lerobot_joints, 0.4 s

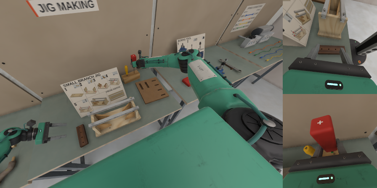R joints 80 32 -113 55 27 -15 -94, 905 -323 195, 85 9 -52, 6 -100 -7, 43. L joints 29 62 -50 87 -56 66 -96, 517 330 129, -2 -82 -58, -100 3 -1, 70. Torso joints 761. Base. Camera 124 -31 765, 55 -27 -79, -43 -90 0
{"right_j1.pos": 80.2, "right_j2.pos": 32.4, "right_j3.pos": -112.7, "right_j4.pos": 55.3, "right_j5.pos": 26.5, "right_j6.pos": -14.5, "right_j7.pos": -94.4, "right_grip.pos": 39, "left_j1.pos": 29.5, "left_j2.pos": 61.9, "left_j3.pos": -50.5, "left_j4.pos": 86.7, "left_j5.pos": -55.9, "left_j6.pos": 65.7, "left_j7.pos": -95.7, "left_grip.pos": 63, "t1.pos": 761.3, "forward.pos": 0.0, "left.pos": 0.0, "turn_left.pos": 0.0}

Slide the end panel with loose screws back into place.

{"right_j1.pos": 74.0, "right_j2.pos": 30.4, "right_j3.pos": -107.7, "right_j4.pos": 49.7, "right_j5.pos": 20.4, "right_j6.pos": -12.4, "right_j7.pos": -92.7, "right_grip.pos": 29, "left_j1.pos": 29.4, "left_j2.pos": 62.0, "left_j3.pos": -50.5, "left_j4.pos": 86.7, "left_j5.pos": -55.9, "left_j6.pos": 65.6, "left_j7.pos": -95.8, "left_grip.pos": 63, "t1.pos": 761.3, "forward.pos": 0.0, "left.pos": 0.0, "turn_left.pos": 0.0}
